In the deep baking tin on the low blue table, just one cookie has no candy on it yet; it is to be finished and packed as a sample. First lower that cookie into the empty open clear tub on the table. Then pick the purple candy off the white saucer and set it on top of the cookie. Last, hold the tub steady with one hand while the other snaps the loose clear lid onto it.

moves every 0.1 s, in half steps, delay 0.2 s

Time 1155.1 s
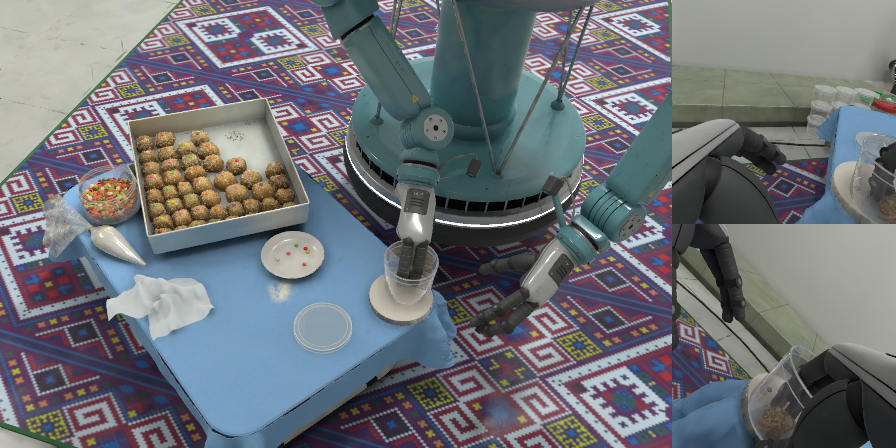C546 R535708424495597477478476405029t515524625i521568626m504569625e503614489 L561705410427565518524500597092t515507624i521400625m504400625e627612444

hold
hold
hold
hold
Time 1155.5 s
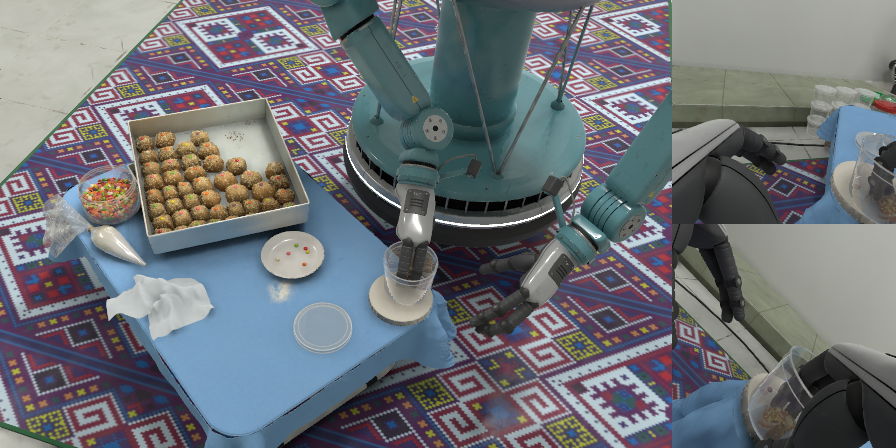C546 R534708423495597477478476405029t515524625i521568626m504569625e503614489 L560705410426565518524500597092t515507624i521400625m504400625e627612444

hold
hold
hold
R498502501
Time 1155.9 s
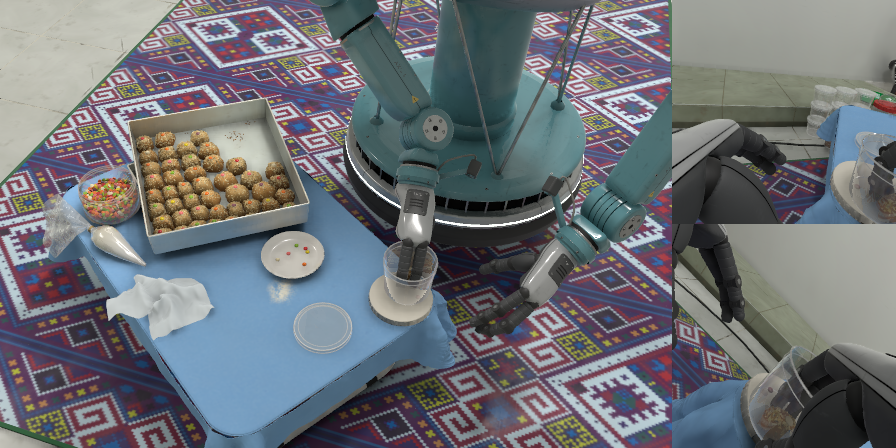C546 R534708423495597477478476405029t515524625i521568626m504569625e503614489 L560705410426565518524500597092t515507624i521400625m504400625e627612444

R498500501
R498498501
R500496500i499497499m500498500
R500494500t500506499
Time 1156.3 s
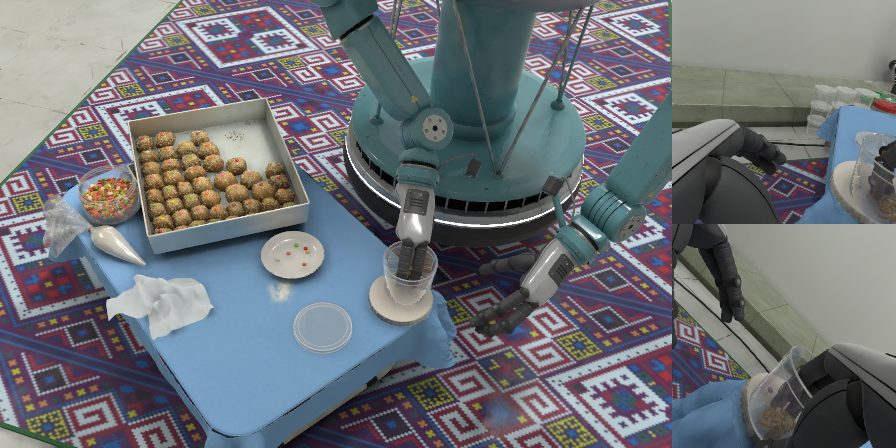C546 R534708424495597477478477405029t515524625i521568626m504569626e502614489 L560705410426565518524500597092t515507624i521400625m504400625e627612444

R500494500e492500499
R500494500m500497499e492500499
Rt501507498i500496499e496500501
hold
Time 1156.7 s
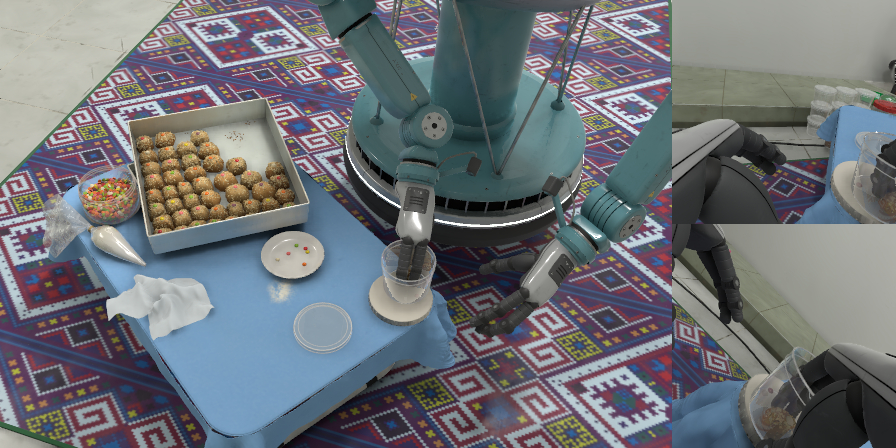C546 R534707424495597478478477405029t515525625i521568625m504569626e501614490 L561705410427565518524500597092t515507624i521400625m504400625e627612444

hold
Rt500507499 L500500500
Rt500506499
Rm501497499
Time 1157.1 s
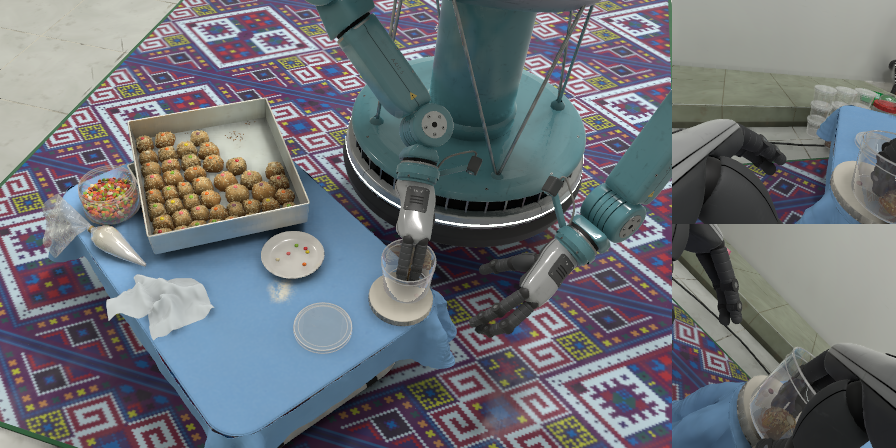C546 R534706424495597478478477405028t515525624i521568625m504569626e501614490 L560705410426565518524500597092t515507624i521400625m504400625e627612444

hold
hold
Rm500497499
hold
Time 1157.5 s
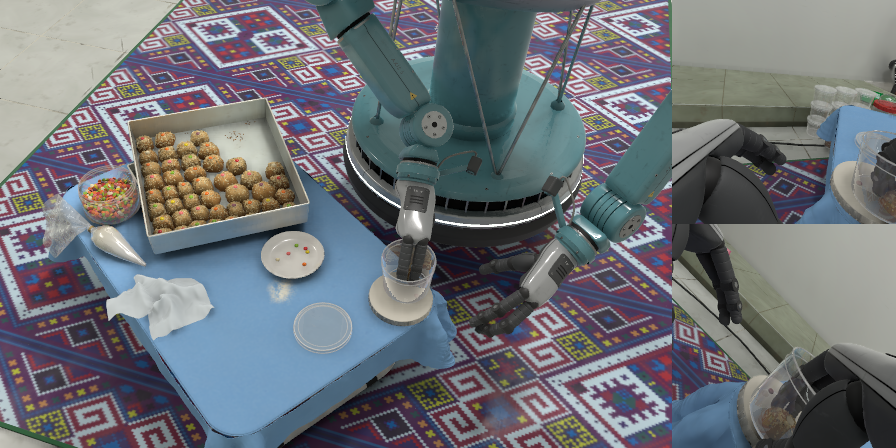C546 R534706424495597478478477405029t515525624i521568625m504569626e501614490 L560705410427565518524500597092t515507624i521400625m504400625e627612444

hold
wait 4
Rt499506499
hold
hold
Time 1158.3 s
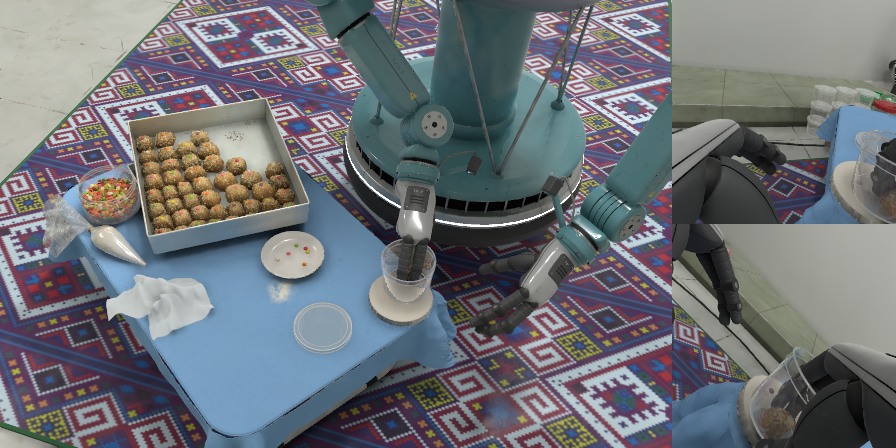C546 R534706424495597478478477405029t515525624i521568625m504569626e501614490 L560705410427565518524500597092t515507624i521400625m504400625e627612444

Rt500507499
hold
hold
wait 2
Rt501506499
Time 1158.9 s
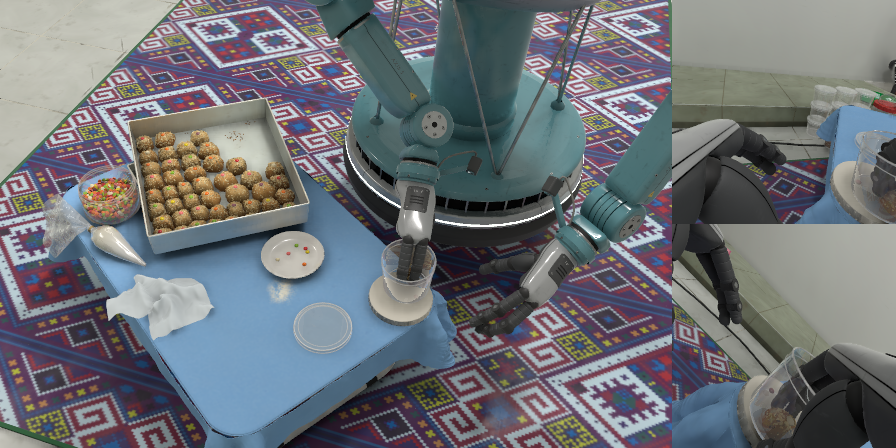C546 R534706424495597478478477405029t514525625i521568625m504569626e501614490 L560705410426565518524500597092t515507624i521400625m504400625e627612444

hold
hold
hold
hold
hold
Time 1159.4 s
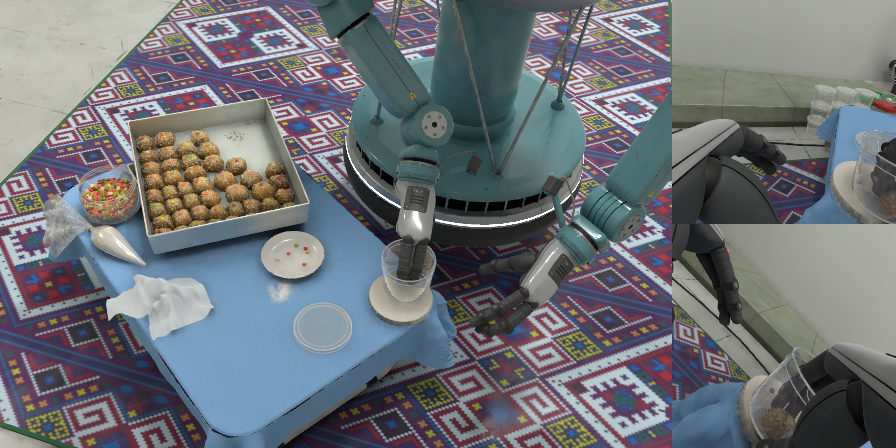C546 R534706424495597478478477405029t515525625i521568625m504569626e501614490 L560705410427565518524500597092t515507624i521400625m504400625e627612444

hold
hold
hold
hold
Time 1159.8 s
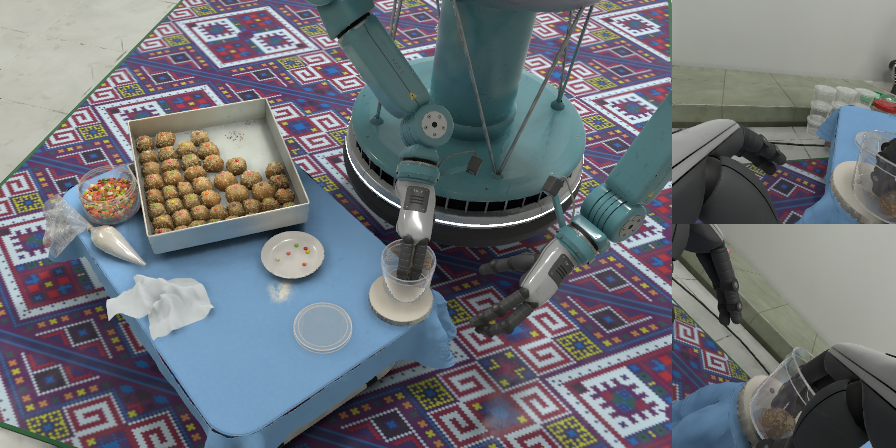C546 R534706424495597478478477405029t515525625i521568625m504569626e501614490 L560705410427565518524500597092t515507624i521400625m504400625e627612444

hold
hold
hold
hold
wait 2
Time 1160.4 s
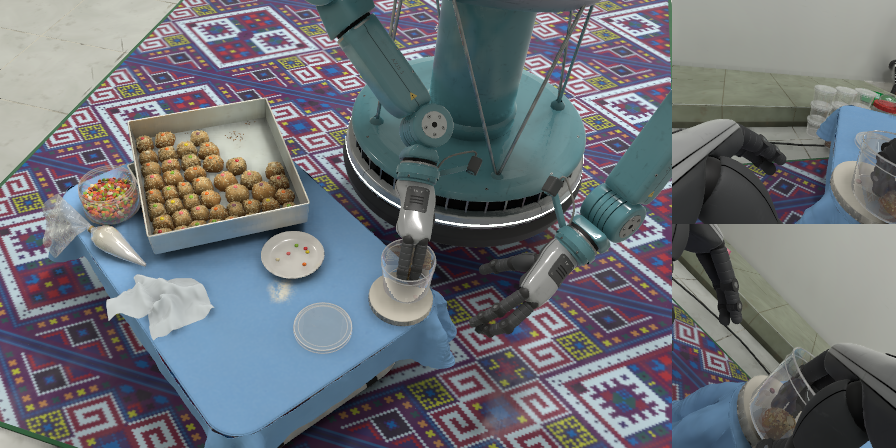C546 R534706424495597478478477405029t515525625i521568625m504569626e501614490 L560705410427565518524500597092t515507624i521400625m504400625e627612444

hold
hold
hold
hold
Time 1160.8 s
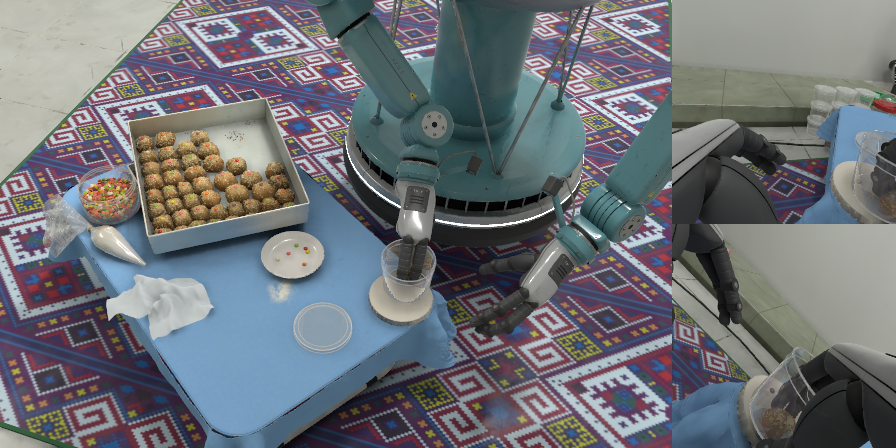C546 R534706424495597478478477405029t515525625i521568625m504569626e501614490 L560705410427565518524500597092t515507624i521400625m504400625e627612444

R497498500
R494496499
R494496499
R494494499m500496499
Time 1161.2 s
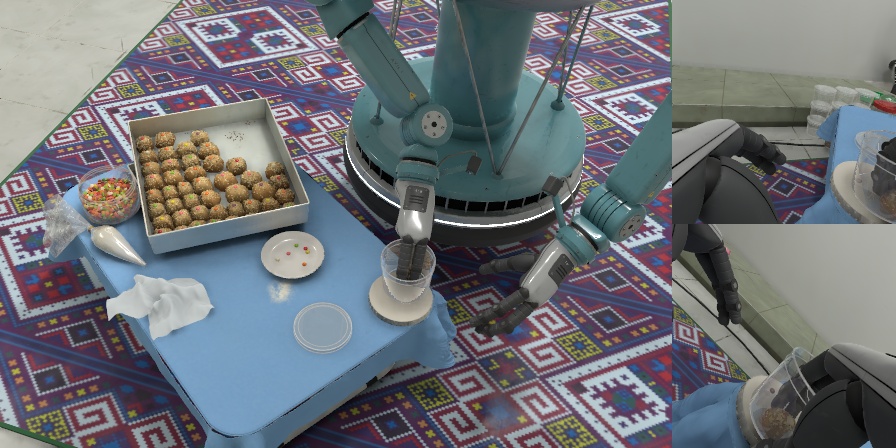C546 R534706424495597478478477405029t515525625i521568625m504569626e500615490 L560705410427565518524500597092t515507624i521400625m504400625e627612444

R494494499
R494496499
R494496499m500497499
hold
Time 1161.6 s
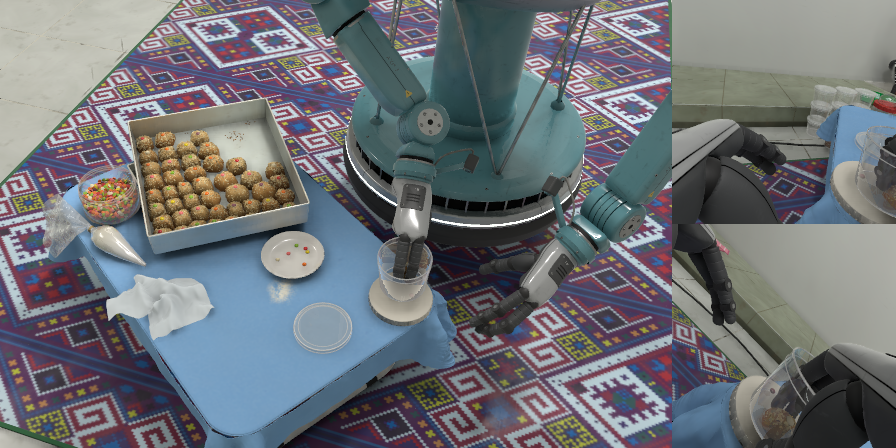C546 R533705423495597478478477405029t515525625i521568625m504569626e498615491 L560705410426565518524500597092t515507624i521400625m504400625e627612444

hold
hold
hold
hold
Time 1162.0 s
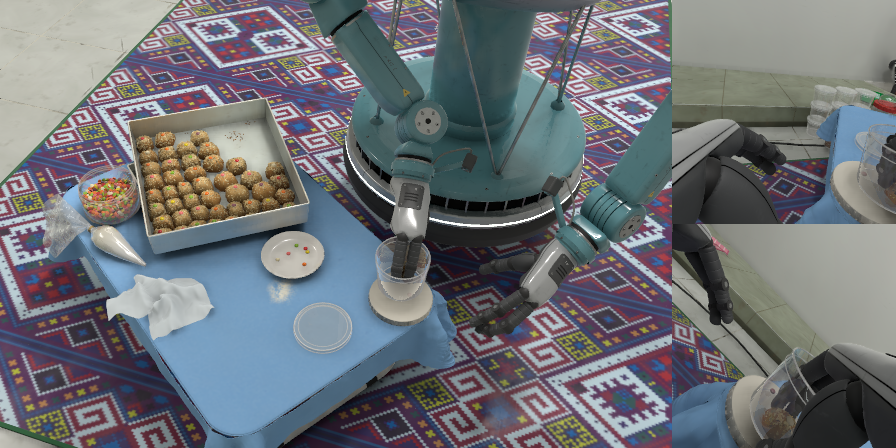C546 R532705423495597478478477405029t515525625i521568625m504569626e498615491 L560705410427565518524500597092t515507624i521400625m504400625e627612444

hold
hold
hold
hold
hold
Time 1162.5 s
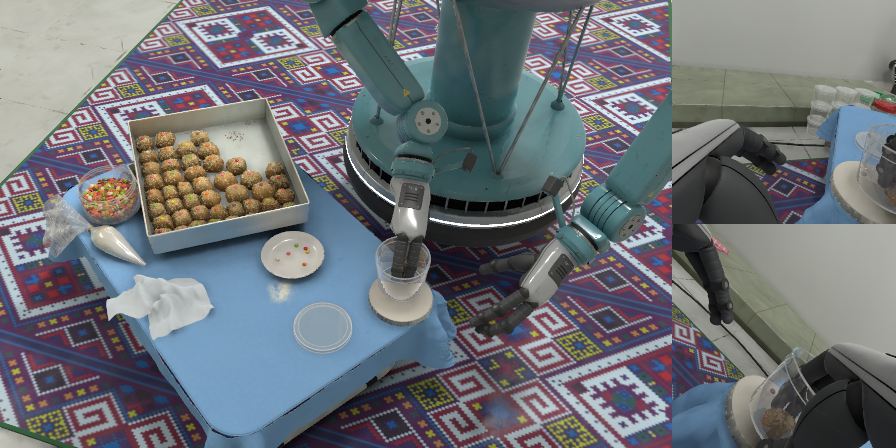C546 R532705423495597478478477405029t515525625i521568625m504569626e498615491 L560705410426565518524500597092t515507624i521400625m504400625e627612444

hold
hold
hold
hold
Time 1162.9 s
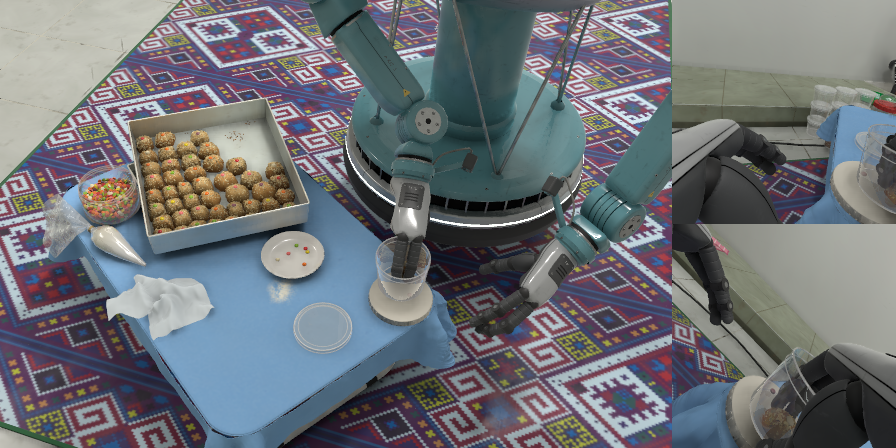C546 R532705423495597478478477405029t515525625i521568625m504569626e498615491 L560705410427565518524500597092t515507624i521400625m504400625e627612444

hold
hold
hold
Rt500506499
hold
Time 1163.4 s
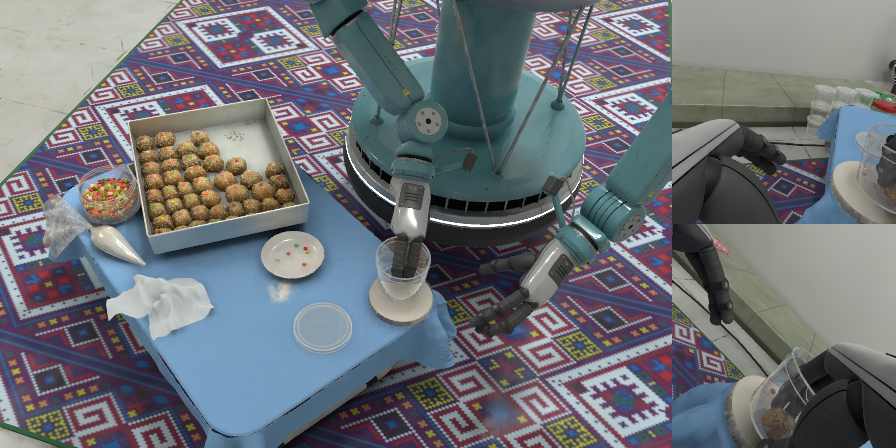C546 R532705423495597478478477405029t515525625i521568625m504569626e498615491 L560705410427565518524500597092t515507624i521400625m504400625e627612444

hold
hold
hold
hold
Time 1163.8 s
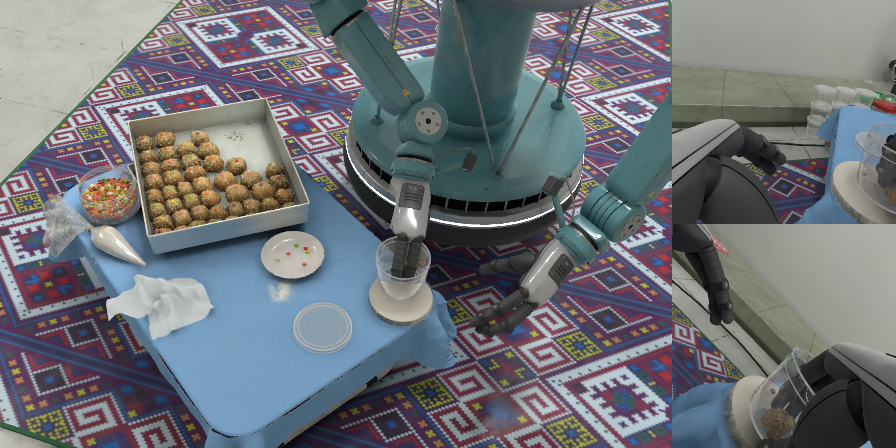C546 R532705423495597478478477405029t515525625i521568625m504569626e498615491 L560705410426565518524500597092t515507624i521400625m504400625e627612444

hold
hold
hold
hold
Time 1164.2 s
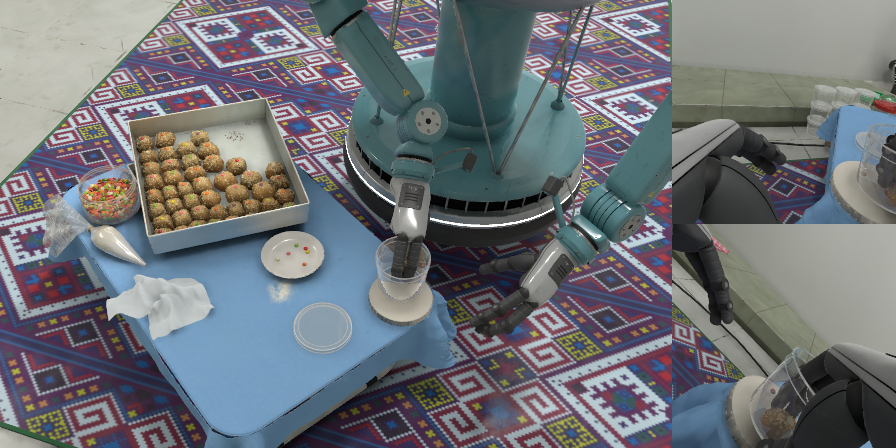C546 R532705423495597478478477405029t515525625i521568625m504569626e498615491 L560705410427565518524500597092t515507624i521400625m504400625e627612444

hold
hold
hold
hold
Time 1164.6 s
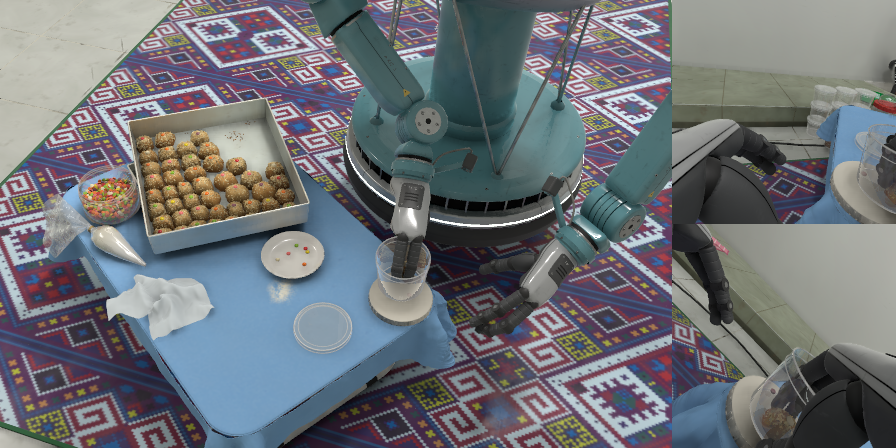C546 R532705423495597478478477405029t515525625i521568625m504569626e498615491 L560705410427565518524500597092t515507624i521400625m504400625e627612444

Rt499506499
hold
hold
Rt500507499
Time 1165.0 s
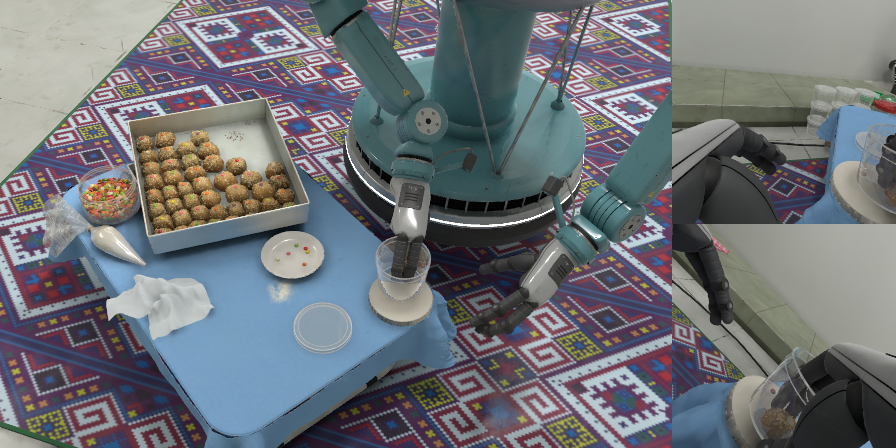C546 R532705423495597478478477405029t514525625i521568625m504569626e498615491 L560705410427565518524500597092t515507624i521400625m504400625e627612444

hold
hold
Rm501496499
hold
hold
